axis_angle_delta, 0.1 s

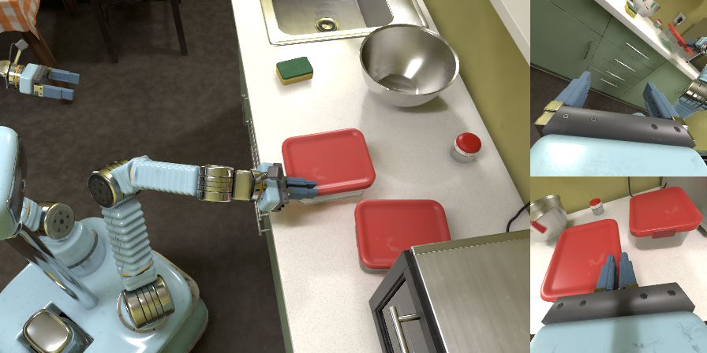R 426 -445 1018, 67 -63 -40, -70 -71 -6, 11. L 354 294 932, 59 -74 -32, -64 -67 38, 94. Camera -53 -666 1927, 42 30 -86, 59 -81 1

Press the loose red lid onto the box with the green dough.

right position: 0.4 0.0 -0.2; rotation: 0.26 -0.96 0.10 0.1; gripper: 0.0
left position: 0.0 0.0 0.0; rotation: 0.50 -0.87 -0.05 0.1
